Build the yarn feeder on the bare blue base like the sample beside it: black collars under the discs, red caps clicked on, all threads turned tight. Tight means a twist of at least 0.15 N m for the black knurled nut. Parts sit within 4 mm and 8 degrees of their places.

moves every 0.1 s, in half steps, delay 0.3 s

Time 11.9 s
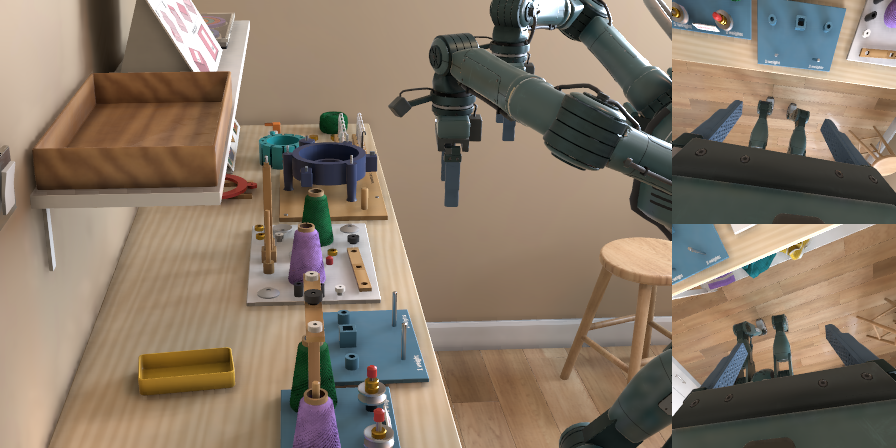C521 R577633704501600500505500600110e621590764 L544636634499600500505500600110e579593568

hold
B502498504
B507492513
B515485526
B523478537
B528473546
B531470552
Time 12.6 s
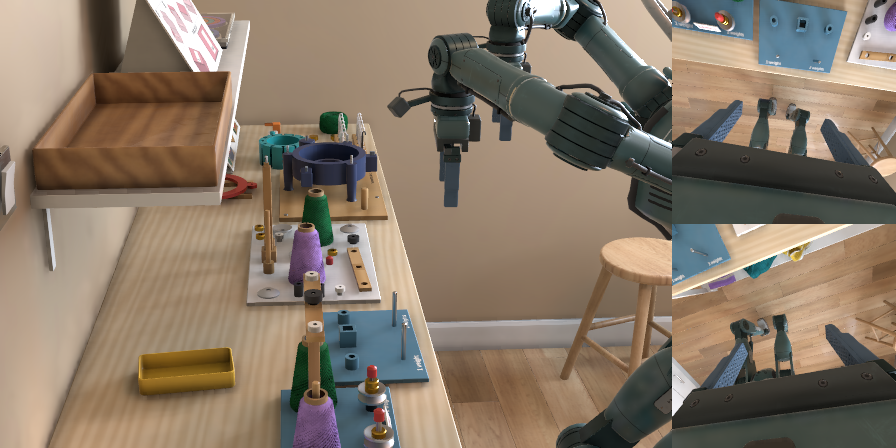C521 R574633704500600500503500600110e618590764 L543636633499600501502499600110e579593568

B533469555
B532470554
B529472550
B524476542
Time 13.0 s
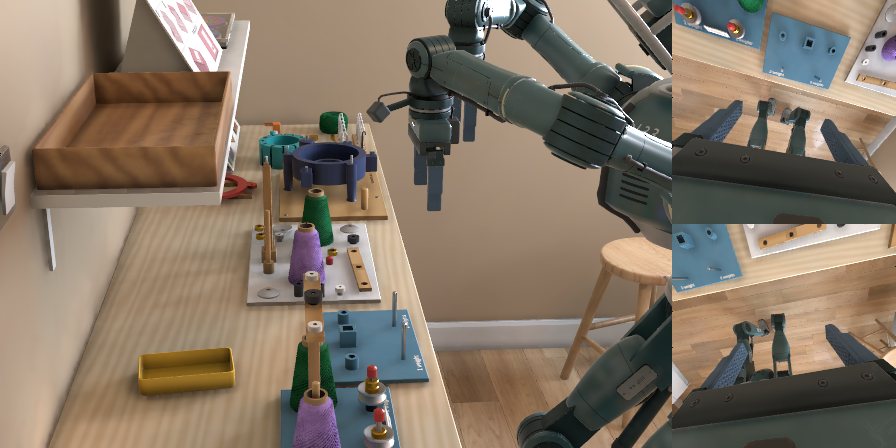C521 R554633703501600500489500599110e592590769 L534636629499600500488500599110e579593569

B518482531
B511490519
hold
hold
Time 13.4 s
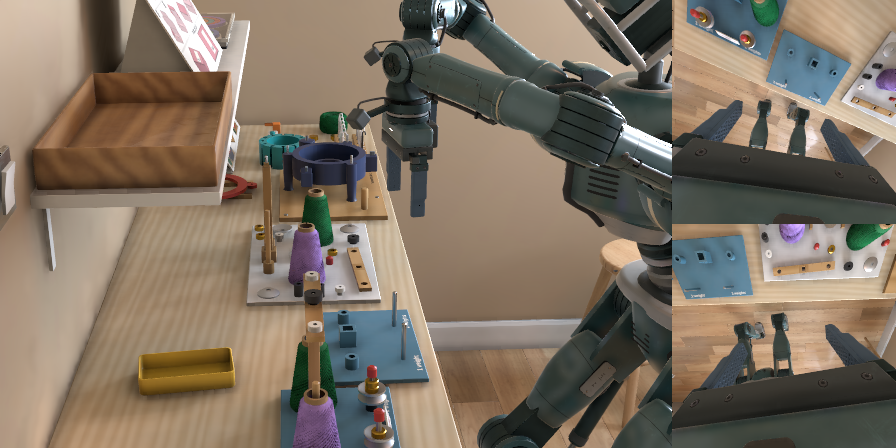C521 R537633699501600500476500597110e562590769 L526636623499600500475500597110e579593570

hold
hold
hold
hold
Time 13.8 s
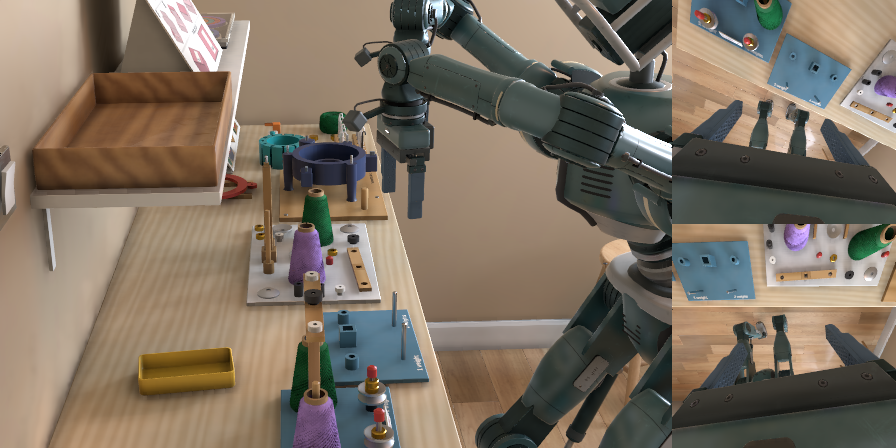C521 R533633698501600500473500596110e555590769 L524636621499600500472500596110e578593570

R481502510500500500460 L505500496
R456506521501502503460 L512500491
R430512532499506506460 L521500482
R412514539499508511460 L532500474
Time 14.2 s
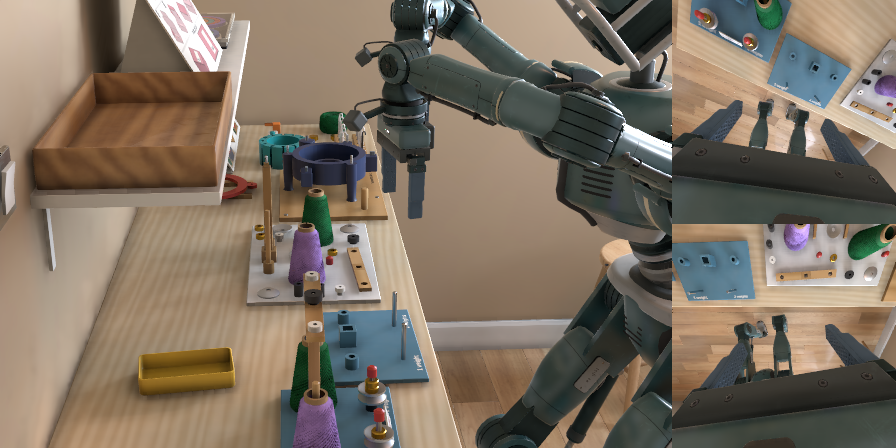C521 R533633698501600500473500596110e555590769 L524636621499600500472500596110e579593570

R403514543499508511460e497514505 L543500467
R401514543500510512460 L552500460
R401512543499510513462 L561500451
R402512544499510513500 L567498448
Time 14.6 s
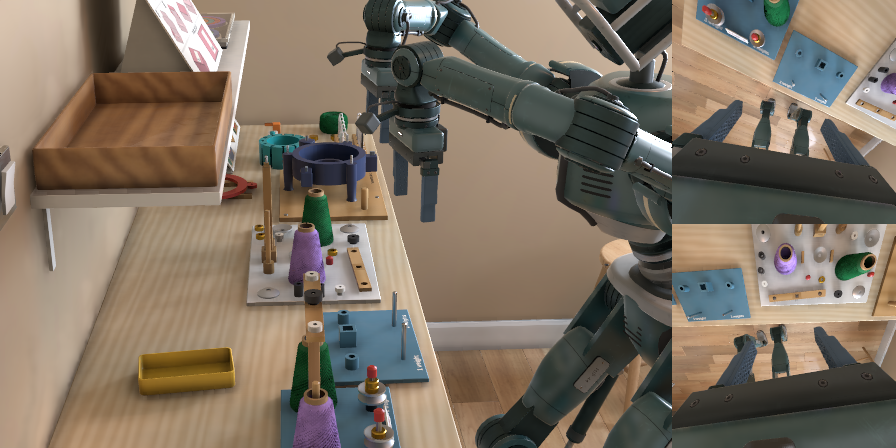C521 R516636705496600499477500597077e554594771 L530636617499600500472500596110e582593565

R402514544498510512500 L574498445e569508445
R401514543498508512500 L576500441e576510446
R401514543497508514500 L577500440
R401514543497510514500 L577500440
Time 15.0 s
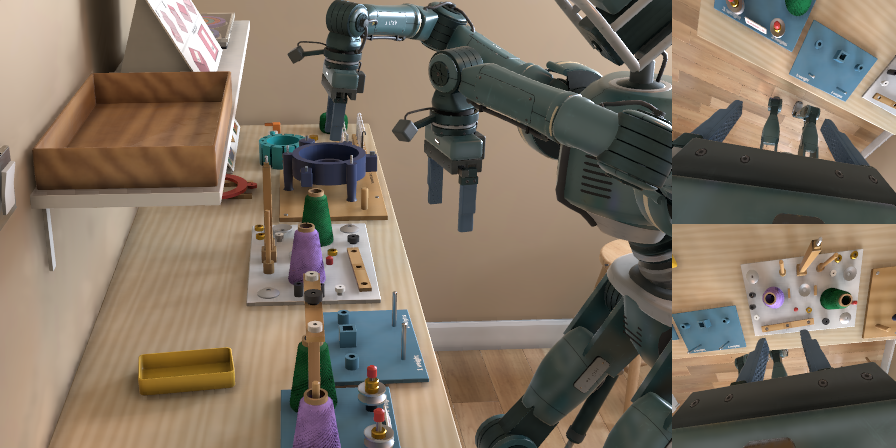C521 R495638715487599499484499599041e553597770 L543636606499600500472499596110e593595554

R407518540498508512500 L572500444
R417524534499506511500 L568498446
R445530522500504509500 L564500451
R471530511 L556500456
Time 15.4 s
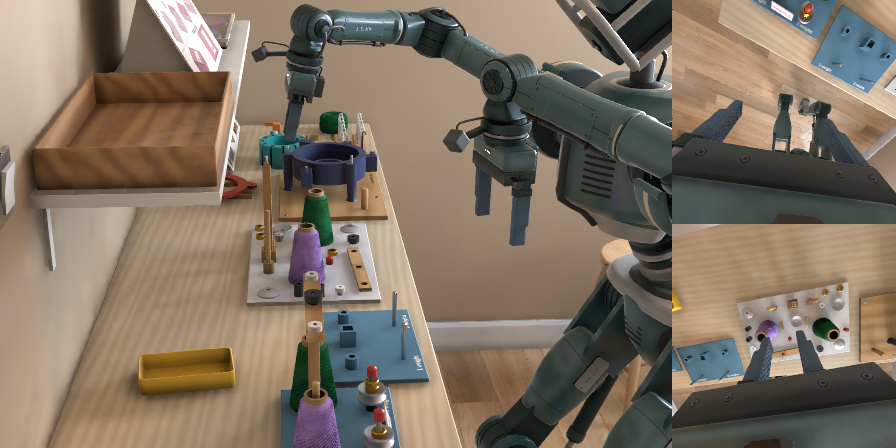C521 R477641723480598498490500599034e549599767 L558636595498600500472499596110e610599542

R489520503 L547500464
R496510500 L537498470
L525500480
L516500488
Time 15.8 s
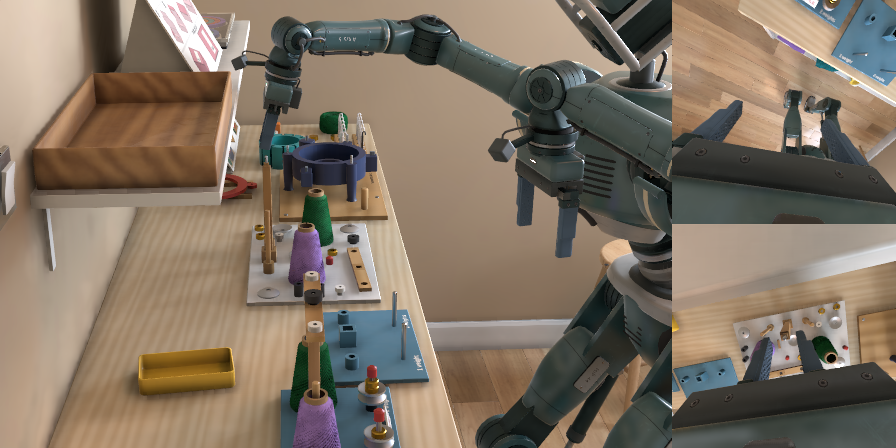C521 R464648728474597498493500600034e545602764 L573636583498600500472499596110e625605536

L507500495
hold
R500500500
Re501492498
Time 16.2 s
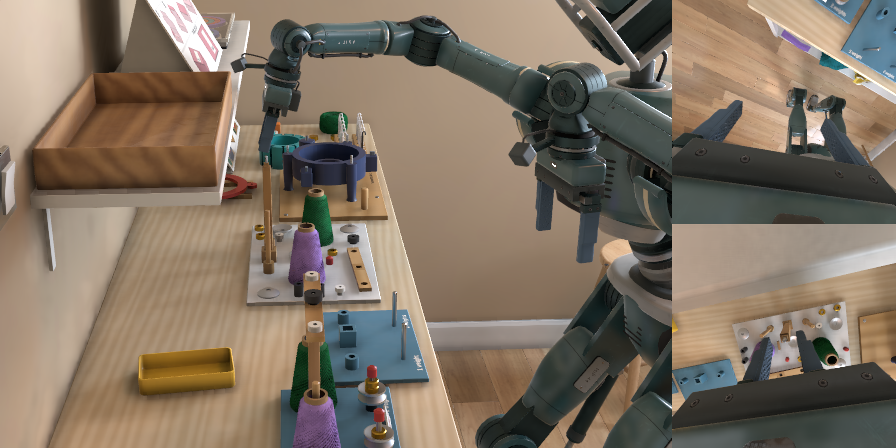C521 R464649728474597498493500600034e545603764 L578636579499600500472500596110e632609535

hold
hold
hold
hold
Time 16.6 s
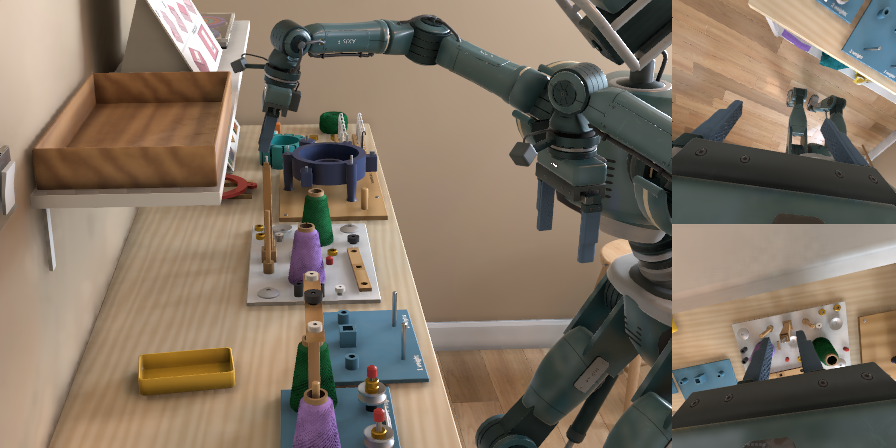C521 R464649728474597498493500600034e545602764 L578636579499600500472500596110e632609535

hold
R501524498
R502550496
R501568498
R500572500
R500562500
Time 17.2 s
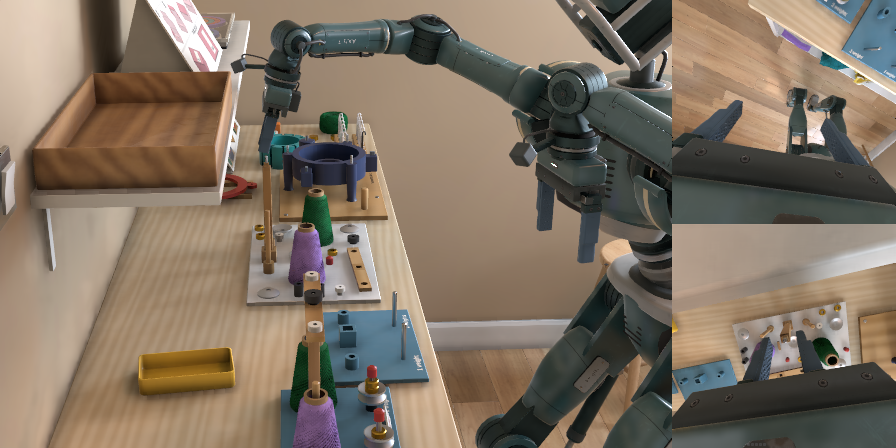C521 R464649728474597498493500600034e545602764 L578636579499600500472500596110e632609535

R500544500
R500522500
R500508500
hold
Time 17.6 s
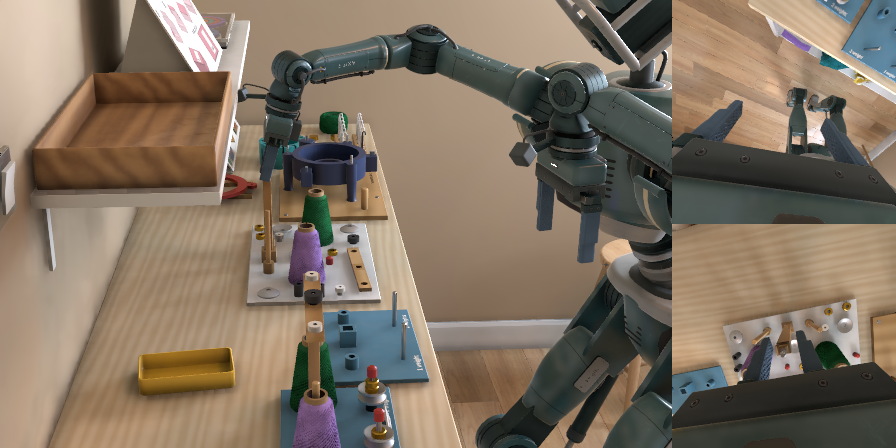C521 R464665728474597498493500600034e544608766 L578636579499600500472500596110e632609535

R500500500500502500475
hold
hold
hold
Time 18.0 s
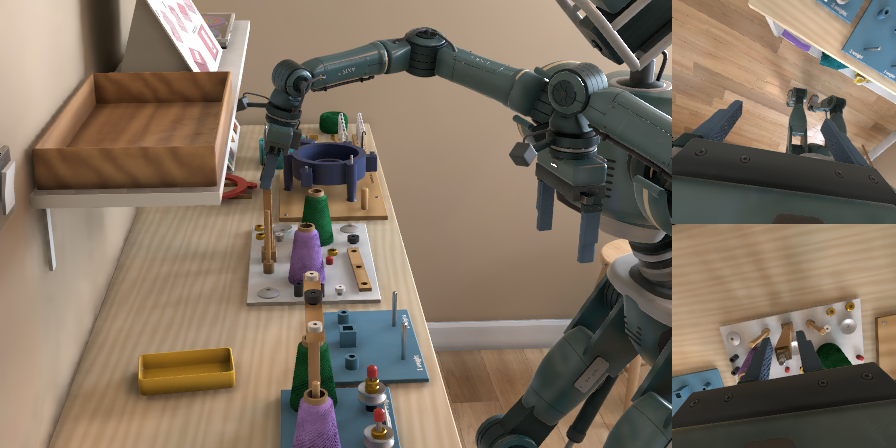C521 R464668728474597498493500600034e544609766 L578636579499600500472500596110e632609535

hold
hold
R500498500500500500493
hold
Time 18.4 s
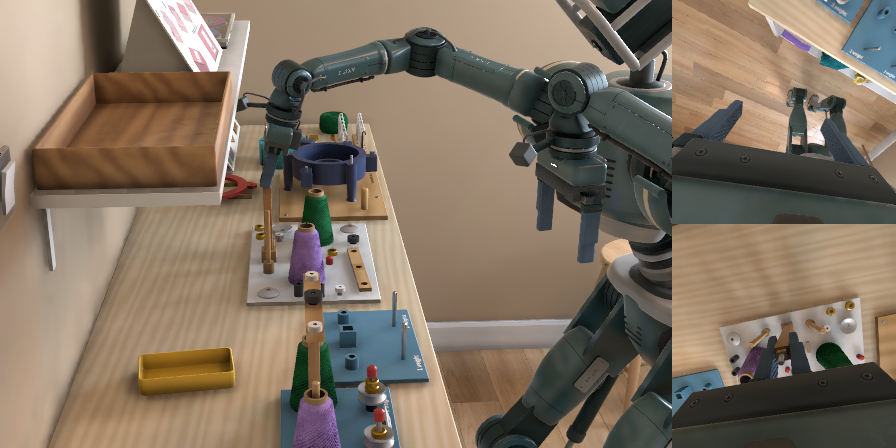C521 R464667728474597498494500600016e544609766 L578636579499600500472500596110e632609535

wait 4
R500476500
R501450498
R508420493
R517404486e510460494
R532402472e515456494
R548414458e515462497 Le502494501
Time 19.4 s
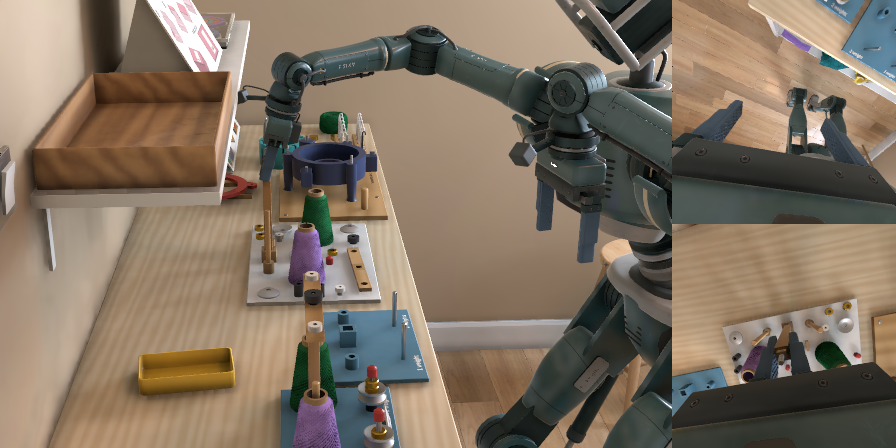C521 R464664728474597498494500600016e544607766 L578636579499600500472500596110e632609535

R558430445e514468499
R563446432500498500500e510470494
R560468416e501474482
R554484406e491474470
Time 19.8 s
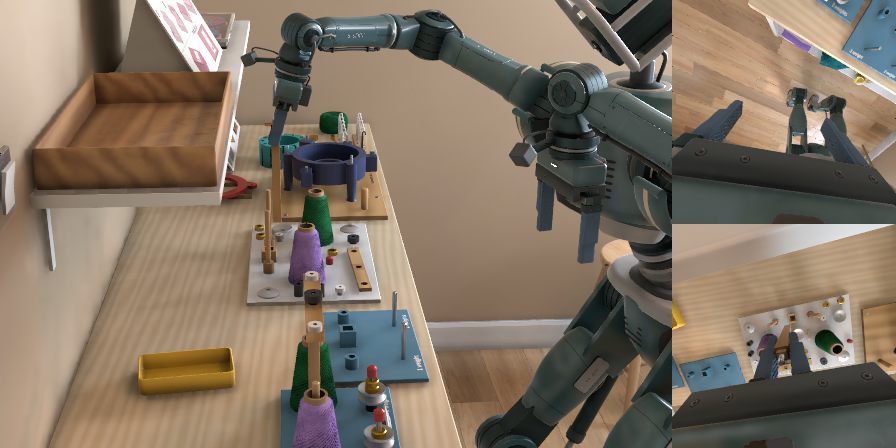C521 R471643722474597499494500600016e547599765 L578636579499600500472500596110e632609535

R546498400e484476459
R538504398e480478450
R535512396e478480440
R531514394e477482435
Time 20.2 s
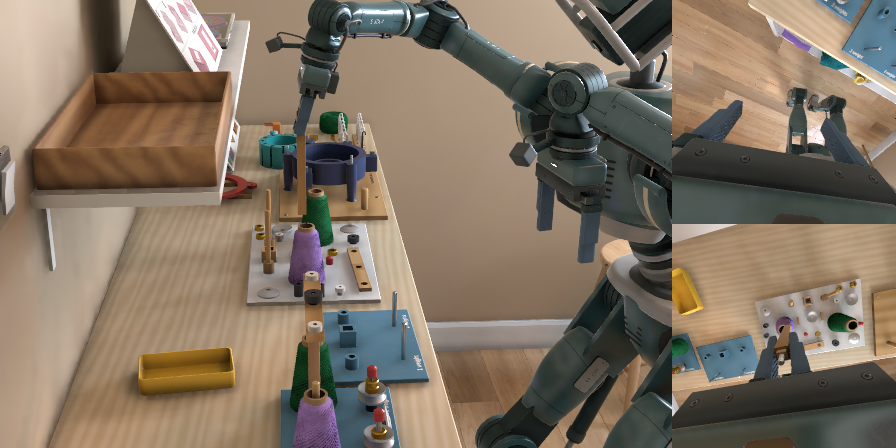C521 R483635705474596499493499600016e548593762 L578636579499600500472500596110e633608535

R528518395e477486430
R526520395e478490424
R527522394e481492419
R527524394e483496415
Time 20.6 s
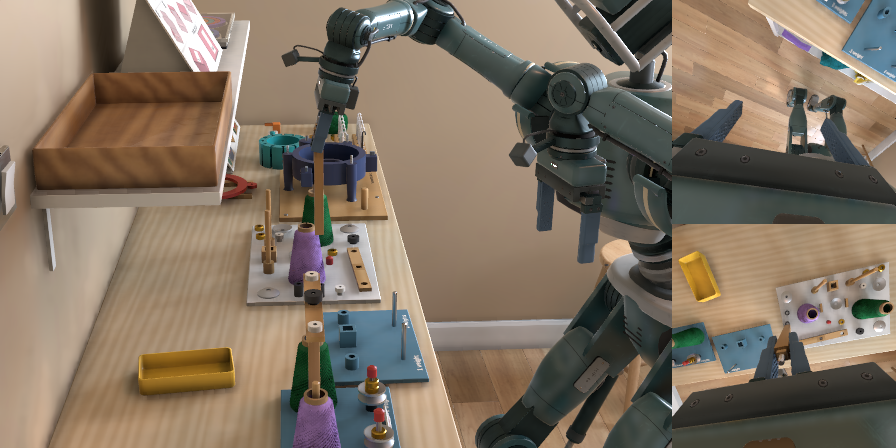C521 R491636686474597499493499600016e543588749 L578636579499600500472500596110e633608535

R526526395e486500414
R526532400e488508414
R522542410e492514420
R517552423e493520430
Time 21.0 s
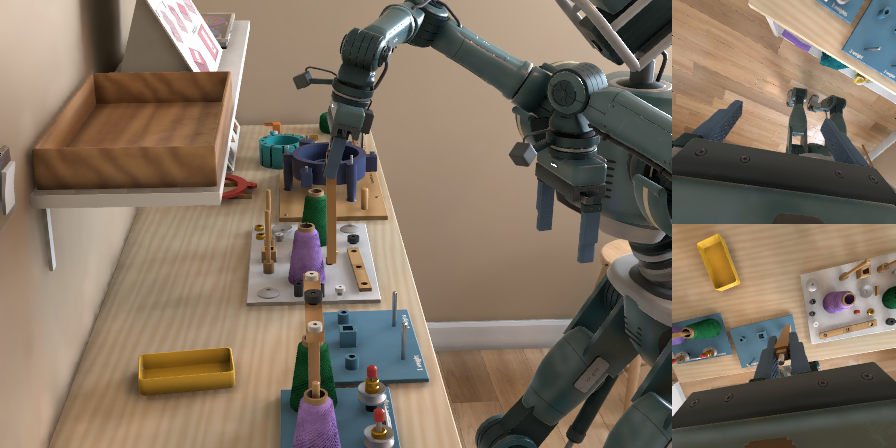C521 R497641660474597499493500600016e539587731 L578636579499600500472500596110e633608535

R511550451
R505542478
R500526496
R500510500
